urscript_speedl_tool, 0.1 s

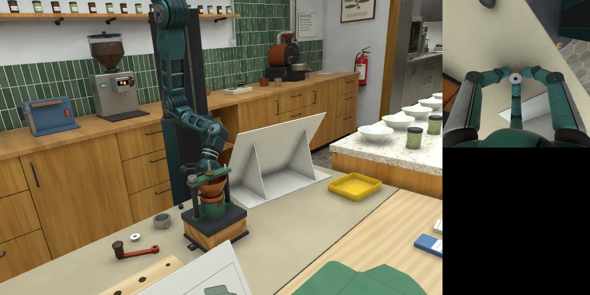R -79 516 957, -1 100 1, 57 0 82, 28, tips 0 -23 153, 18 10 152, -20 11 152. Base. Camera 1334, -3 32 95, 100 8 0

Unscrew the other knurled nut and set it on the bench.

speedl(in_tool([-0.001, 0.000, -0.037, 0.00, 0.00, 0.00]), a=5)
rq_move(195)
set_thumb([0.000, 0.000, 0.000])
set_index([0.000, 0.000, 0.000])
set_middle([0.000, 0.000, 0.000])
set_base([0.000, 0.000, 0.00])
